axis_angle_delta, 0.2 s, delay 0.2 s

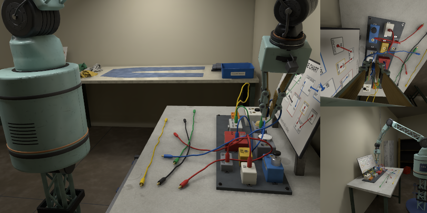R 20 -800 191, 33 7 -94, 0 100 8, 12. Base. Camera -886 -612 501, 93 18 -31, 17 -98 -5

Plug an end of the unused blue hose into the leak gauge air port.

position: -0.1 -0.5 -6.7; rotation: -0.62 -0.77 -0.16 7.1; gripper: 0.0
base: 0.0 0.0 0.0
